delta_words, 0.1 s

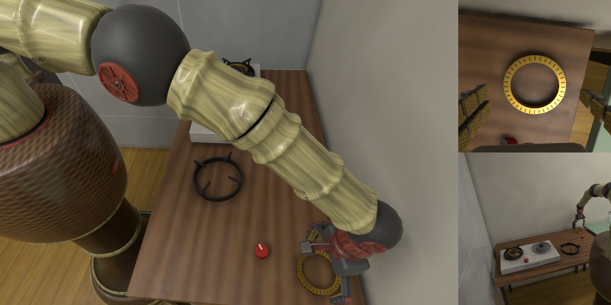R 220 648 150, 0 100 0, 8 0 -100, 132. Base. Camera 1501, -2 77 64, 100 3 0

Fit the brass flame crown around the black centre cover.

R down 6 B500500500
